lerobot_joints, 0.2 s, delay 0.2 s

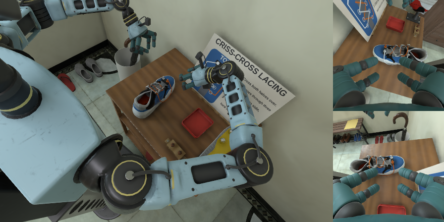R joints 77 47 -85 86 -58 60 -143, 522 -93 208, -3 70 -71, 98 -12 -16, 36, tips 19 -26 111, 19 26 111, -19 26 111, -19 -26 110. L joints 65 47 -69 86 -68 68 -141, 523 107 209, -2 -70 -71, -98 -12 15, 36, tips 19 26 111, 19 -26 111, -19 -26 111, -19 26 111. Torso joints 717. Base. Camera 87 -280 820, 38 21 -90, 63 -77 9
{"right_j1.pos": 76.8, "right_j2.pos": 47.0, "right_j3.pos": -85.4, "right_j4.pos": 86.0, "right_j5.pos": -58.4, "right_j6.pos": 60.5, "right_j7.pos": -143.0, "right_grip.pos": 32, "right_thumb_x.pos": 18.6, "right_thumb_y.pos": -26.2, "right_thumb_z.pos": 110.8, "right_index_x.pos": 18.6, "right_index_y.pos": 25.9, "right_index_z.pos": 110.5, "right_middle_x.pos": -18.6, "right_middle_y.pos": 25.9, "right_middle_z.pos": 110.6, "right_ring_x.pos": -18.6, "right_ring_y.pos": -25.9, "right_ring_z.pos": 110.4, "left_j1.pos": 65.3, "left_j2.pos": 46.9, "left_j3.pos": -68.7, "left_j4.pos": 86.2, "left_j5.pos": -67.9, "left_j6.pos": 67.8, "left_j7.pos": -141.0, "left_grip.pos": 33, "left_thumb_x.pos": 18.6, "left_thumb_y.pos": 26.3, "left_thumb_z.pos": 110.8, "left_index_x.pos": 18.6, "left_index_y.pos": -26.2, "left_index_z.pos": 110.8, "left_middle_x.pos": -18.6, "left_middle_y.pos": -26.3, "left_middle_z.pos": 110.7, "left_ring_x.pos": -18.6, "left_ring_y.pos": 26.4, "left_ring_z.pos": 110.8, "t1.pos": 716.8, "forward.pos": 0.0, "left.pos": 0.0, "turn_left.pos": 0.0}

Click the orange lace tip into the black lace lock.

{"done": true}
